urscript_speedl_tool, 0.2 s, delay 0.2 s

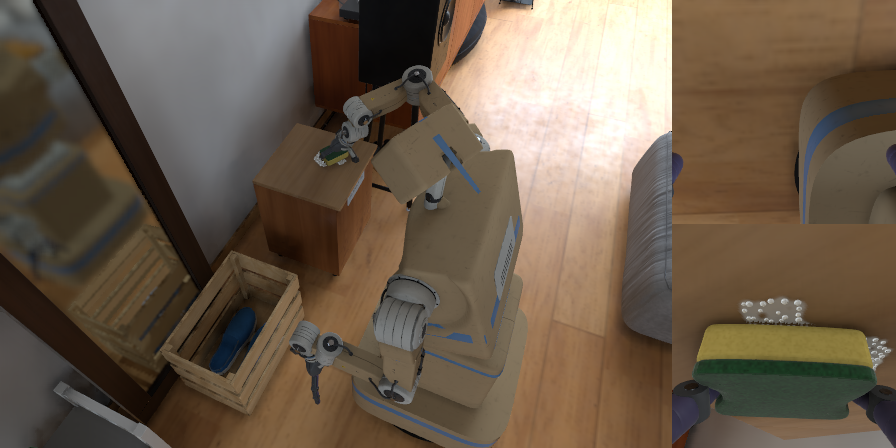R -44 1156 1287, -32 82 47, -82 0 -57, 74, tips 0 -46 146, 0 45 147. L -67 1379 528, 22 97 -10, 41 0 91, 126, tips 0 75 146, 0 -74 147. Camera 1658, -2 77 63, 100 3 0

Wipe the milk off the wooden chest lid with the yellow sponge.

speedl(in_tool([0.094, 0.039, -0.061, 0.00, 0.00, 0.00]), a=5) # right
rq_move(137) # right
set_thumb([0.000, 0.000, 0.000]) # right
set_index([0.000, 0.000, 0.000]) # right
speedl(in_tool([0.000, 0.000, 0.000, 0.00, 0.00, 0.00]), a=5) # left
rq_move(0) # left
set_thumb([0.000, 0.000, 0.000]) # left
set_index([0.000, 0.000, 0.000]) # left
